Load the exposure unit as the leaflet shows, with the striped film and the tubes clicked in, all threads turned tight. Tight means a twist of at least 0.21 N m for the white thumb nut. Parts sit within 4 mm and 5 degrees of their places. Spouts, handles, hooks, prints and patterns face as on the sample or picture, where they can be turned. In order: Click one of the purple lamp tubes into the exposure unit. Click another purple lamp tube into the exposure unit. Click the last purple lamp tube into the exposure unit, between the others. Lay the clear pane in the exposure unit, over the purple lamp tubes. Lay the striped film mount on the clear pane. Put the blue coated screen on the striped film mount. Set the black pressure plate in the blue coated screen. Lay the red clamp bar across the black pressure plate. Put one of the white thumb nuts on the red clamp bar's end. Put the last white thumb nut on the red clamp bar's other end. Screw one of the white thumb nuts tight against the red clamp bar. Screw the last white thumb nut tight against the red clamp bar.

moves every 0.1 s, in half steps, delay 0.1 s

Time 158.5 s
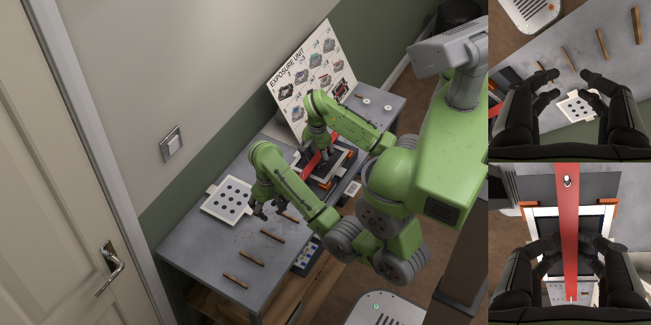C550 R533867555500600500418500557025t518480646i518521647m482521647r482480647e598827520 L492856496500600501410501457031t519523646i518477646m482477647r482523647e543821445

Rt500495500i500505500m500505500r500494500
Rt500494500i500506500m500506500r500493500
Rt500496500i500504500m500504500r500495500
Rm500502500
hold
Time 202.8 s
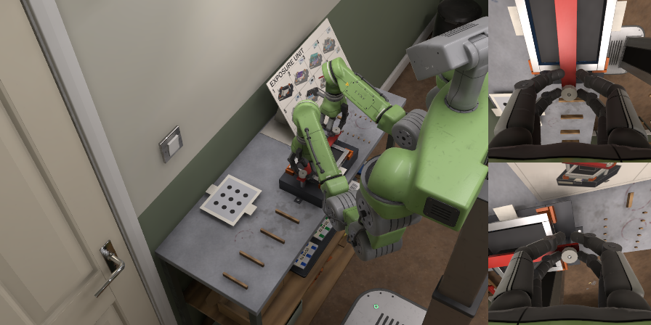C550 R550863587500600500579500562017t518483646i518515646m482519647r482480647e600810529 L524863540500600500569500427019t519517647i518483647m482480647r482520647e546825470

R518500505500620500500i500503501r500504499 L509500482500618500500m500504499r500497499
R518500500502622501500 L505500480500622500500r500496499
R520500496502622501500r500505499 L502498479500624500500m500504499
R520498492500622500500t500501500i500499500m500497500 L497498479500624500500m500505499
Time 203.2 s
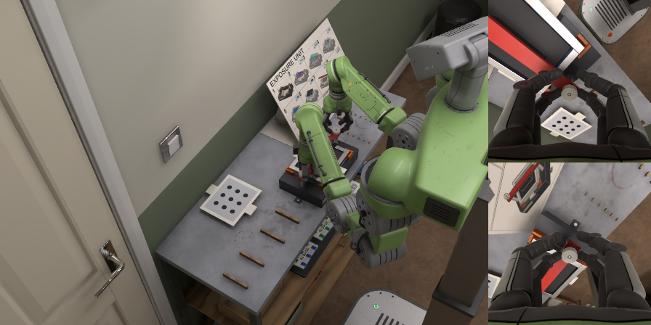C550 R553864588500600501598500479021t518481647i518518647m482520647r482480648e601815528 L525864537500600500488500401020t519518647i518482647m482480647r482520647e548823466

R517498488500622500500m500497499r500505498 L492500480500622500500r500495499
R513500487500622500500m500497499r500506498 L490500484500622500500
R513500484500624500500m500496499r500507498 L487498487500622500500m500506498r500495498e496476489
R510498480500624500500m500496499r500507498 L484498487500624500500r500494498e496474491
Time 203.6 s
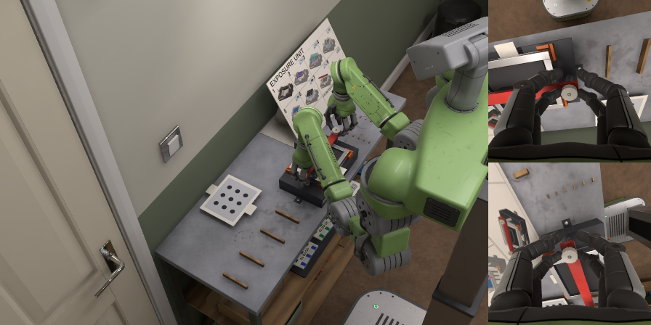C550 R556864585500600501544501410020t518482646i518518647m482519647r482480647e603820526 L523864533500600500415500447020t519518647i518482647m482481647r482520648e548819463

R504498479500622500500 L484500492500624500500m500506498e495476493
R499500479500622500500m500495498 L484500496502622501500m500507498r500494498e494480499
R496498480500622500500r500508497 L484498501502622501500e492476503
R494498481500624500500m500494498 L484498505500624500500m500507498
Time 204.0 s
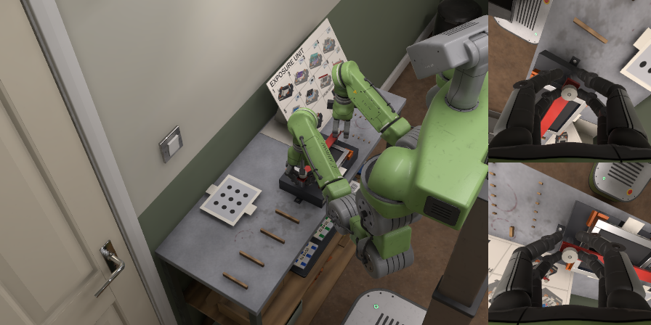C550 R556864582500600501458501409019t518482646i518518647m482520647r482481647e604825525 L519864533501600500406500533020t519518647i518482647m482481647r482520647e547814462

R488498483500624500500 L485498508500624500500r500493497
R487498487499622502500m500493498r500508497 L487498512502624501500m500508498r500492497
R485498490499622502500 L493498514502624501500m500508497
R483498494500622500500m500492498 L496498516502622501500
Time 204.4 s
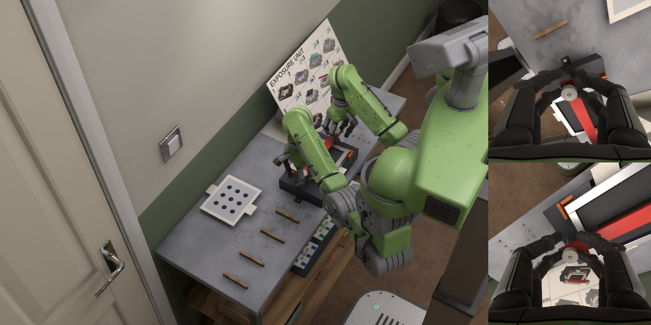C550 R554864579500600500406500466019t518482646i518518647m482520647r482481647e603828525 L517864535501600500457501590020t519518647i518482647m482481647r482519647e546810464

R483498498500624500500 L501498516502622501500m500509497
R483498503502624501500 L504496515502624501500r500492497
R484498505502624501500m500491497r500508497 L508498515502624501500
R487498509499622502500m500491497 L512498513500622500500m500509497r500491497
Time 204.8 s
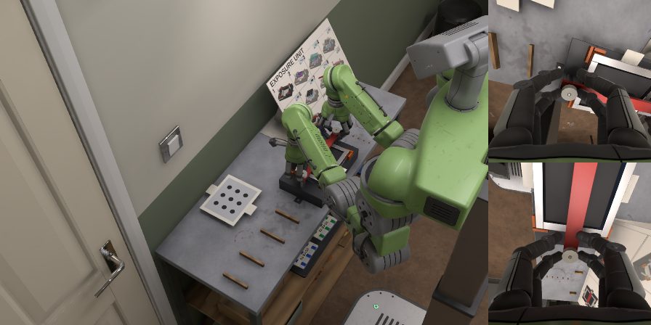C550 R550864580501600501421500561019t518482646i518518647m482520647r482481647e599829527 L517864540500600500554500584020t519518647i518482647m482481647r482519647e545805468

R491496513499624502500m500490497r500509497 L515496510500622500500
R495498515502622501500 L517496506503622499500m500510497
R498498513502602501500 L514496503503602499500r500490498
R500496509502576501500m500490497r500510497 L512498499500576500500r500490497
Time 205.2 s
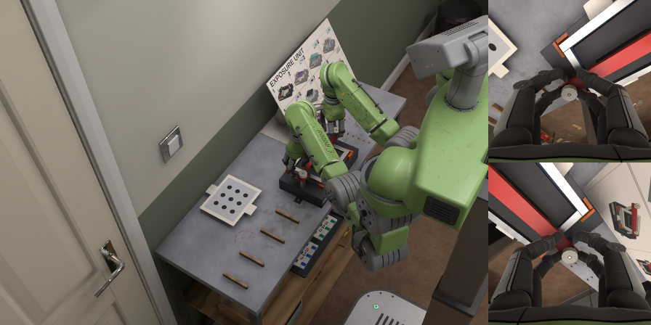C550 R548864583500600500492500600019t518482646i518518647m482519647r482481647e597829530 L520864542500600500599500517020t519518647i518482647m482481647r482519647e546801468

R501496503500544500500 L507498499500542500500m500510497
L504498497500516500500r500489497
Rm500489497r500511497 Lm500511497
Re508476493
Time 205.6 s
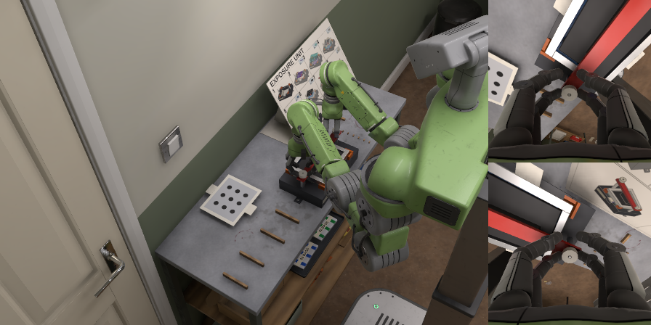C550 R548864584500600500512500599019t518482646i518518647m482519647r482481647e597829531 L521864542500600500600500497020t519518647i518482647m482481647r482519647e546801469

Lm500511496r500489496
Rm500488496 Lm500512496
R501498498t500498500i500502500m500490496r500509496 Lt500501500i500499500m500510496r500490496
Rt500493500i500507500m500496496r500503497 Lt500507500i500493500m500504497r500496497
R502498496500496500500t500492500i500508500m500499497r500501497 L499498497500496500500t500508500i500492500m500501497r500499497
R501496494500478500500m500500497r500500498 L496496498500478500500m500500497r500500497e496514503
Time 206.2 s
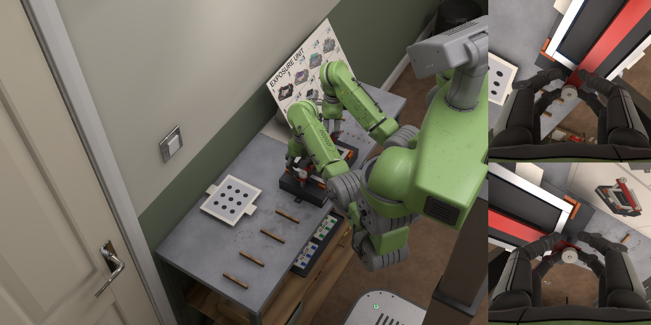C550 R548864584500600500510500599030t518477647i518523647m482520646r482480646e597829531 L521864542500600500600500499030t519523647i518477647m482480646r482520646e546801469

R501496489502456501500m500500498r500499498 L495496497500456500500m500499498r500500498
R504498484501424498500m500502499r500498499 L490498493500424500500m500498499r500501499
R505498480500396500500m500503501r500498500 L485498490500396500500m500498500r500502500
R509498482500382500500m500503501r500496502 L487500487500382500500m500497501r500504501
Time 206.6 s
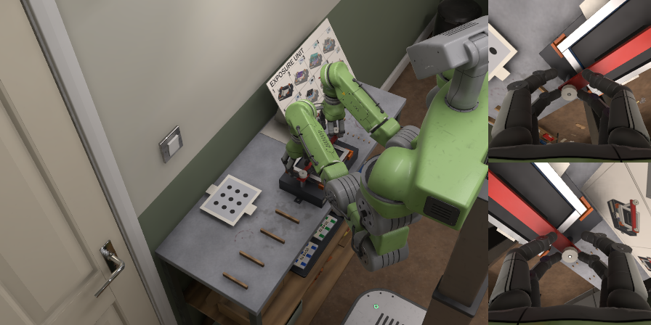C550 R548864582500600500460500592036t518474647i518526647m482522644r482478644e598827529 L518864541500600500588500548036t519526647i518474647m482478644r482521644e545805469

R513500484500378500500m500504502r500496502 L488500485500378500500m500496502r500504502
R516500486501378498500 L489500481500376500500
R517498488501378498500r500498501 L495498479500376500500
R519498494498376499500 L500498478500378500500
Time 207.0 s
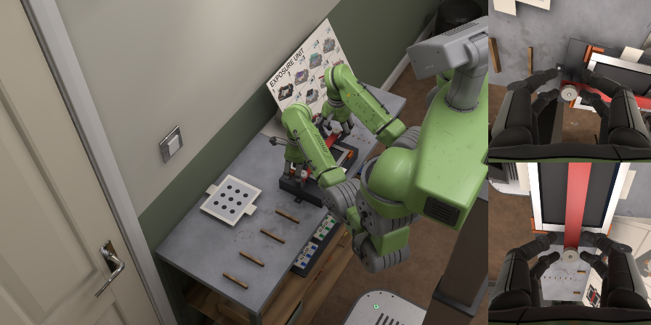C550 R551864579500600501404500527036t518474647i518526647m482525646r482475646e602824525 L516864538500600500517500599036t519526647i518474647m482475646r482525646e545810466

R519498498498378499500 L504500479500378500500e504516488
R519498503500378500500 L507500481498378499500
R517498506501378498500 L511498483498378499500
R515500510501378498500 L513502482498378499500
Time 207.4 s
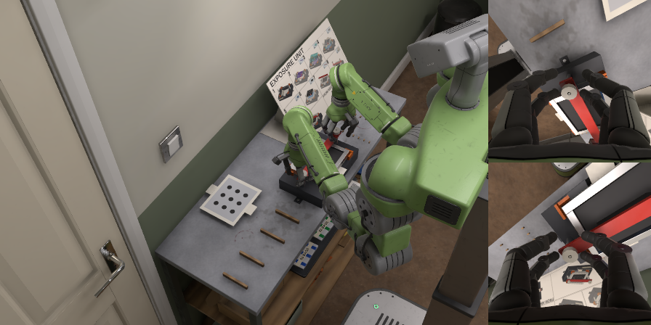C550 R555864580500600500419500441036t518474647i518526647m482525646r482474647e604819523 L517864534500600500434500575036t519526647i518474647m482475646r482525646e546814464

R512498513500378500500 L515500488500378500500
R509498513500378500500 L518498491500378500500
R506498514500378500500 L520498496500378500500
R501498516500376500500e495488511 L520498501498376499500
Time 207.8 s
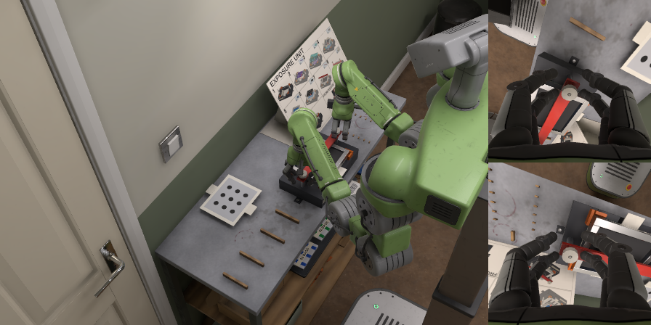C550 R557864583500600500494500400036t518474647i518526647m482525646r482474647e605815524 L521864533500600500400500496036t519526647i518474647m482475646r482525646e547819462

R496498516500376500500e491498513 L518498505498376499500e504512506
R493498514503378499500 L516500508500378500500e502512510
R489496512502378501500e489494512 L515498510500378500500e501506507
R487498509500378500500 L512498513501378498500
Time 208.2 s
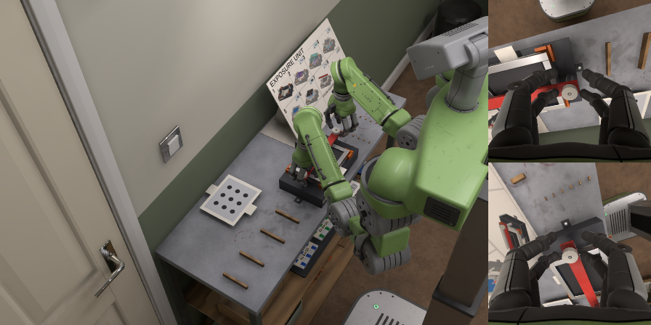C550 R556864587500600500575500433036t518474647i518526647m482525646r482474647e603814527 L524864535500600500441500420036t519526647i518474647m482475646r482525646e548822464

R484496505500378500500 L506498514501378498500
R482498500500376500500 L501500516500378500500
R481498497500378500500 L499498515500378500500
R483498494500378500500 L495498513500378500500
